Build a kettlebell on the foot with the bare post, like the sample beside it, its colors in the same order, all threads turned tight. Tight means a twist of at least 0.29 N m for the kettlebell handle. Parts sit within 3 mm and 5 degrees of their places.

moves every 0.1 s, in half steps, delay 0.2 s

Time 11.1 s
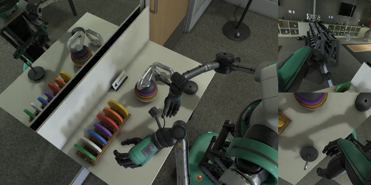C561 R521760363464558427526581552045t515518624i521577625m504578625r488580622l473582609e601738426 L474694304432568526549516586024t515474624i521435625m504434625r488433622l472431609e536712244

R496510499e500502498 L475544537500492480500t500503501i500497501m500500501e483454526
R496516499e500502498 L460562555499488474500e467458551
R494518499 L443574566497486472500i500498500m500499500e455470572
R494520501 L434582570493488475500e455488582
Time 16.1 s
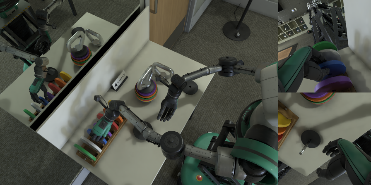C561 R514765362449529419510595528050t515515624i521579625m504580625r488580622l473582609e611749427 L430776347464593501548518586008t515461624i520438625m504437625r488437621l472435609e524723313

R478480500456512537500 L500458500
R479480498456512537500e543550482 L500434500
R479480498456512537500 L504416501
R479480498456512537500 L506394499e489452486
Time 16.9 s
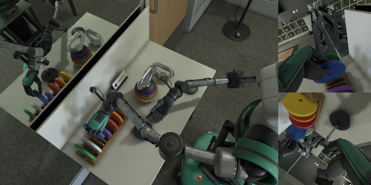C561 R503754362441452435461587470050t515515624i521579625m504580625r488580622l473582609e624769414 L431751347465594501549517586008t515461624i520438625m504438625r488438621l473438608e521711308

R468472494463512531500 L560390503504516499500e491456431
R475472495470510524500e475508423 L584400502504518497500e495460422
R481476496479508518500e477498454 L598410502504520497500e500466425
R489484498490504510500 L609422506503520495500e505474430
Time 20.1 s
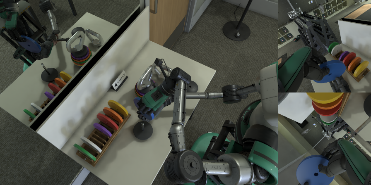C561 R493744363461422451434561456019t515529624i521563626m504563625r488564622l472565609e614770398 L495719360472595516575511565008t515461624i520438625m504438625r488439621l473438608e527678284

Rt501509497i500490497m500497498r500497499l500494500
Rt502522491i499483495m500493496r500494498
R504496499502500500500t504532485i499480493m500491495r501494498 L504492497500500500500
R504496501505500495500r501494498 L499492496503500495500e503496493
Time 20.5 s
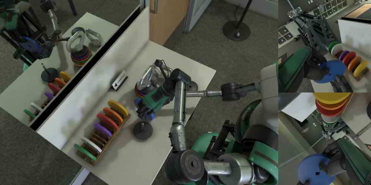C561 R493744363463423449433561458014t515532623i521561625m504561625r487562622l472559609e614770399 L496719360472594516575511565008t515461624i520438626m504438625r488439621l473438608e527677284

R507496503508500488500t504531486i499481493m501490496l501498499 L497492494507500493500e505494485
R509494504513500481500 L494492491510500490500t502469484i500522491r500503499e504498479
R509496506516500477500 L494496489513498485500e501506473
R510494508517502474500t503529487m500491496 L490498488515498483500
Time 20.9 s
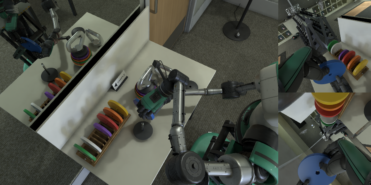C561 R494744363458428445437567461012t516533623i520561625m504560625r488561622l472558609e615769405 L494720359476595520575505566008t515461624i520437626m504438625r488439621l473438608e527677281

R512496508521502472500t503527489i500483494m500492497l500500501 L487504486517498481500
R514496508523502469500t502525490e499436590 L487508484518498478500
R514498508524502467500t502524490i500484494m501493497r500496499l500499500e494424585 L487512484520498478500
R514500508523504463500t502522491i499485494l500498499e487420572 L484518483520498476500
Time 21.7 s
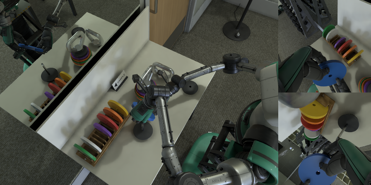C561 R497748366433473431473596489013t515533623i520562626m504560625r487561622l472558609e614745434 L489727355506589546568463563008t516460624i520437626m504438625r487438621l473438608e527688267

R509512504527506460500 L485550485521496473500
R507514503527506462500 L487556486521498472500
R505518503528508464500 L490560488521498472500t500472486i500524490m501510495
R504520501528508464500 L491564487519496474500
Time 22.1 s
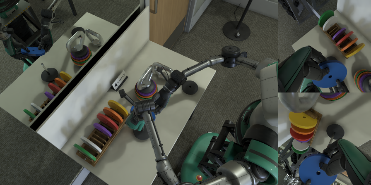C561 R499753368428506431498600510012t515533623i520562626m504560625r487561622l472558609e609735436 L485738353522577560558440556008t515460623i520436626m503437626r487437622l473437609e527695261

R502520500526506465500 L494564489518496476500
R502522498524506467500e458484461 L496562491516498477500i496522491
R500524498523506471500e461504455 L497562493514498479500
R499522496519506474500e465508454 L499558494513498481500
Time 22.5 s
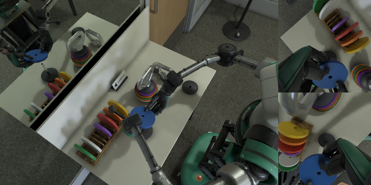C561 R499759368430535438521594528013t514533623i521561626m504561625r487561622l472559609e601729431 L483751351534563570544424547009t516460623i523436627m504436626r487436622l472437609e527702258

R499522496518506476500e467500457 L501554496511498482500t500473487i499525490m501512495r500507498l502502500
R499516496515506481500t503520493m500493497r501495498e472494463 L502544498507498484500
R499514496511506484500 L504538499504500489500
R501506496506504491500 L506520499501500496500t499473487i494523490
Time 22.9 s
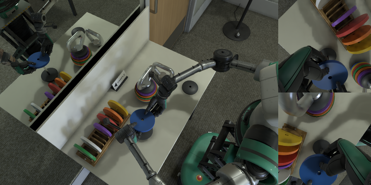C561 R499765368435552444535585539012t514534623i521561626m504561625r487562622l472559609e596730424 L482761350541552575534415540009t516460623i525436627m504436626r487436622l472436609e527706258

R502498498503504495500
R502494498t504519493i500485495
L508498500t499474487i499526489m501513494r502508497l503502499
Rt503517494i500487495r500495498
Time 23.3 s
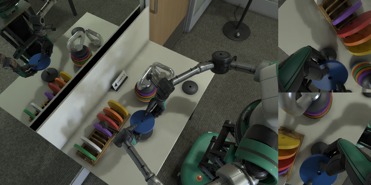C561 R499767368437557447540582542013t514533623i521562626m504561625r488561622l472559609e593729421 L482765350543548577531413538009t515459623i520435626m504436626r486436623l472436609e526708258

R500498498 L506502501498500498500
R502500498i499487495m500493497 L507504503i496525490l501500500
R502502500500502498500 L507508503
R502502500502502498500i499486495 L509508502498500500500
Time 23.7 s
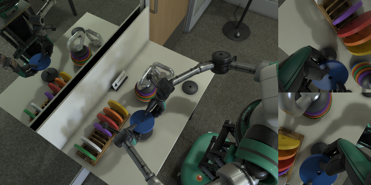C561 R499767368437558448540582542012t515534623i522561626m504561625r487562622l472559609e593729420 L482765350543548577530412537009t517460623i524436626m504436626r487436622l473437609e526708258

R502504500t503518494i499485495 L509510502t498475488i498526489
R502504500 L509510502
R502506500500502498500 L507510503498500500500
R500506500 L507510503
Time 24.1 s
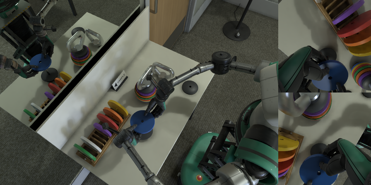C561 R499769369438559448541581543012t515534623i522562626m504561625r487561622l472559609e593730420 L482768351543547577530412537009t516459623i521435626m504436626r487436622l472436609e526709259

R502508498t503516494i499486495 L508510500
R502508498 L508510500
R502506498t503515495i499487495m501494497 L508510500
R502506498 L506508501t497476489l503501500
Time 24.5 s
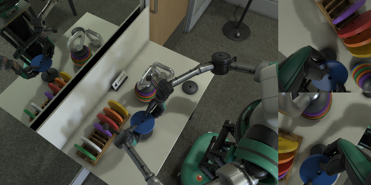C561 R499772369438559448541581543012t515534623i522562626m504561625r487561622l472559609e593731420 L482770351542547578530412537009t516459623i521435626m504436626r487436622l472436609e526710259

R502504498 L506506501
R502502498t503517494i499485495m500493497 L508506500
Rt503518493i498485494
R502498498 L508500500498502498500
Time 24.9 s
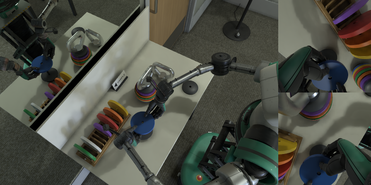C561 R499774369438559448541581543013t515533623i522562626m504561625r487561622l472559609e594731420 L482772351542547578530412537009t516460623i521435626m504436626r487436622l473436609e526711259

hold
Rt504519493i500484494m501493496
Rt504516495i500487496m501494497r501496499 L509502502t497480491i499521492m500510495r501506498l502500500
R500498498t501506498i500495498m500498499r500498499l500499500 L509504502t499492497i500508497m500504498r500502499l501500500
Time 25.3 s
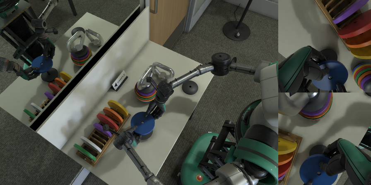C561 R499774369438559448541581543012t515534623i520562625m504561625r487561622l472559609e594732420 L482772351543546577529411536009t516460623i521435626m504436626r487436622l473436609e526711260

R500502498t500499500i499500500m499500500r500501500l500501500 L508508500t500501500i500499500m500499500r500499500l500499500
R501506496i499501500m500501500r500501500l500501500 L506510501r500499500
R501510496t500498500i499501499m500501499r500501500l500502500 L504512499t499503501i499500500m500499500r500499500l500499500
R504512497t500497500i500501499m500501499r500501499l500502500 L499510496t500503500i500501499m500499499r500499499l500498500
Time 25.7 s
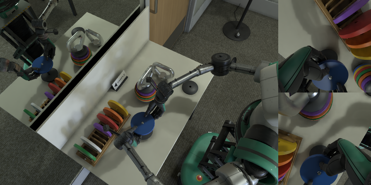C561 R499775369438559448541581543015t515533623i520564626m503563626r487563622l472560609e594732420 L482774351543546577529412537013t516460623i521432627m504433627r487433623l472435609e526711260

R504512497500500500500t500498500 L494510491t500506500i500499499m500498499r500497499l499496500
R504510497 L489510484t500508500i500501498r501499499l500494500
R502508500m500498499 L482510479t499507501i500504499m501501499r501501499l501497500
R502508500i500497500m500497499r500497499 L477508474t499505501i500506499m501503498r501503499l501500500
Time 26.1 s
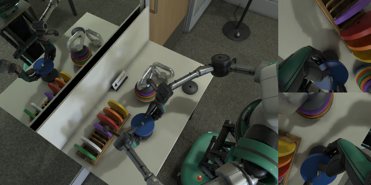C561 R499778369438559449541581543021t515531623i520568626m503566626r487567622l472563610e594734419 L481777350544547577529412537023t516466623i521428626m504429627r487428622l471430609e525713261

R502510500i500496499 L475504474498500502500i500506499r501504499l501503500
R502526500i500496499m501496498r501496499l501499499 L473490479491496508500t500502500m500504498r500503500
R502546500r501496499 L469470488483494516500i500501500m500503500
R502560498 L467448506472494524500
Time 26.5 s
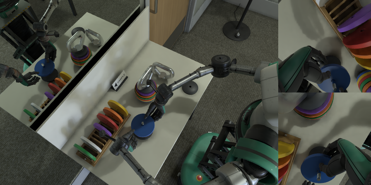C561 R499782369438559449541581543019t515531623i520566625m504565626r487566622l472563609e594735418 L476778345542549576531413539023t515471624i521434625m505432625r488432621l473431609e525713261

R502560498m500497499l500499500e502518491 L467434529465492531500e485452540
R502550502r500497499 L471426552460488536500
R505532503i500498500r500496499 L477426572457486541500
R508516509m500497500 L484436589457488543500
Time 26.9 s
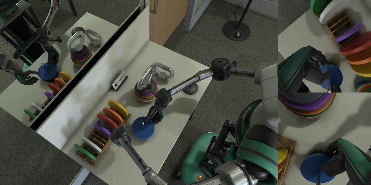C561 R499794369438559449541581543019t515531623i520565625m504564625r487566622l472563609e595739417 L468766349525572565543432559023t515472624i521434625m504434625r487433622l473432609e523704268

R512504512 L489448600459490542500
R518500519 L490470608459490542500e500466651
R521498524i499500500l500501501 L489488614460490544500e516480670
R524494528m499499499r500498499 L489512610462492544500
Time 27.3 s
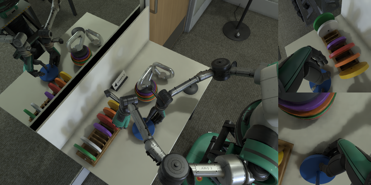C561 R501796371438559449541581543018t515531623i520564625m504563626r487564622l472562609e597741419 L464756367497591542553466578023t515472624i521434625m504434625r487433622l473432609e521696293

R526484528i500501500 L488532598467492539500
R525462524m500500499r500503501l500502500 L489544569475494529500
R520442519t500499501i501501500m501503500l501505499 L492546542482496522500
R512422512500502500500t500498501e507466527 L495530517
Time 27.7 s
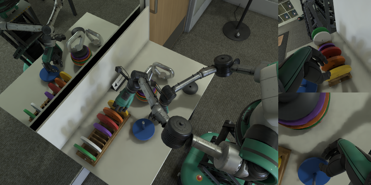C561 R506793377438559449541581542018t515531623i520565625m503563625r487563621l472563610e602741426 L460761386470594519553500585023t515472624i521434625m504434625r487433622l473432609e528701325

R507414505500502502500r500501500e500464520 L499514506497500505500
R503422504l500501500e500476512
R504442501e500494502
R503466504
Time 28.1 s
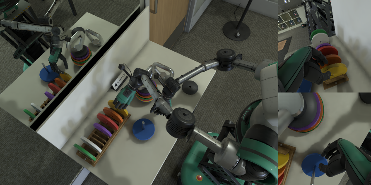C561 R508777378436558449541581542021t515529624i520565625m504565625r487565622l473568609e603735430 L460765388465593514552506585023t515472624i521434625m504434625r487433622l473432609e532706331

hold
hold
hold
hold
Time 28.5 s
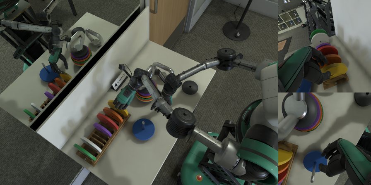C561 R509773379437558449541581542021t515529624i520565625m504566625r487566622l472568609e603735430 L460765388465593514552506585023t515472624i521434625m504434625r487433622l473432609e532706331

hold
R498500498 L500500498
hold
R498500498 L498500498
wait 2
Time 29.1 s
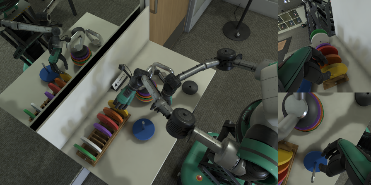C561 R508773379437558449541581542021t515529624i520565625m504566625r487566622l472568609e602735429 L459765388465593514552506585023t515472624i521434625m504434625r487433622l473432609e532706331

L502500500
L500504498
L493514495502500500500
L489528494
L489538496502500498500
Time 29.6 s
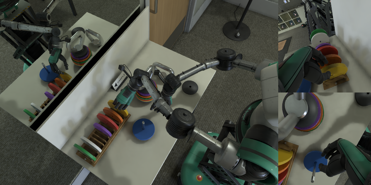C561 R508773379437558449541581542021t515529624i520565625m504566625r487566622l472568609e602735429 L459766388465593515552506585023t515472624i521434625m504434625r487433622l473432609e532706331

L492540500
L494534503
L496524503
hold
